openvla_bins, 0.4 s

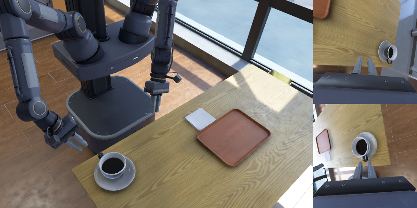R -268 148 953, 49 59 64, -75 66 -3, 15. L -8 24 1112, -12 97 20, -59 9 -80, 16. Camera 945, 5 -72 -69

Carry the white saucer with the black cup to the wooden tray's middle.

118 180 134 135 164 110 34 81 187 112 91 113 126 37
